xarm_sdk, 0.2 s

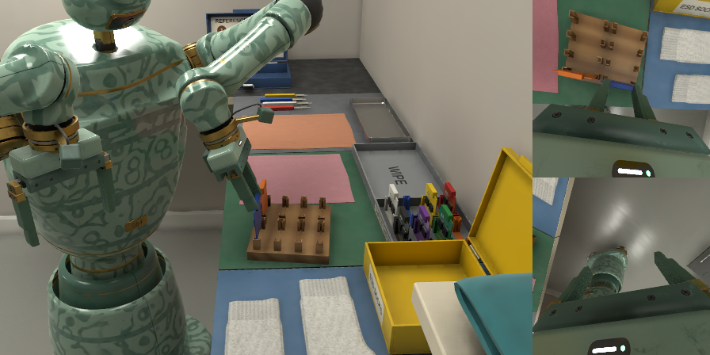R 417 -257 185, 0 0 -100, -2 -100 0, 110. L 475 57 108, 31 23 -92, 58 -81 -1, 39. Base. Camera 1088 -557 595, -61 65 -46, 74 68 -2
right.set_servo_cartesian([417.0, -257.2, 185.1, -179.8, 0.1, -1.0])
right.set_gripper_position(850)
left.set_servo_cartesian([475.3, 56.9, 108.1, -179.4, -22.7, 35.4])
left.set_gripper_position(300)
base.move(0.0, 0.0, 0.0)

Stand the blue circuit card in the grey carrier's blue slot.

right.set_servo_cartesian([416.9, -257.3, 185.2, -179.8, 0.0, -1.0])
left.set_servo_cartesian([474.5, 56.7, 141.6, -179.4, -22.8, 35.5])
left.set_gripper_position(224)
